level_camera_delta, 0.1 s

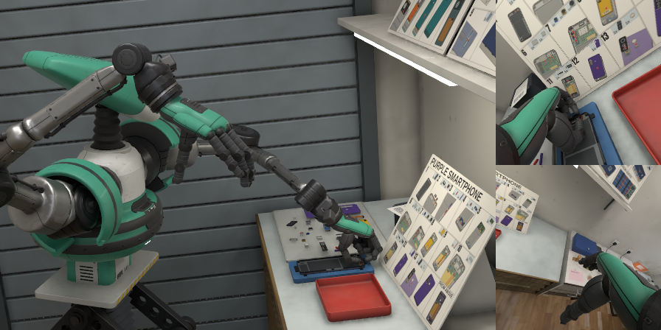R -88 350 1200, 0 100 0, 97 0 -25, 96, tips 15 -12 123, 21 106 124, 4 106 125, -13 107 122, -28 104 102. L 213 786 1812, 5 100 0, -99 5 -14, 3, tips 18 -34 106, 18 -60 108, 6 -44 72, -10 -41 63, -21 -39 57. Base. Camera 1650, -2 27 96, 100 9 0

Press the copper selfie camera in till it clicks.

R500500500 L502500500500500500499t500500500i500501500m500500502r500500502l500499500
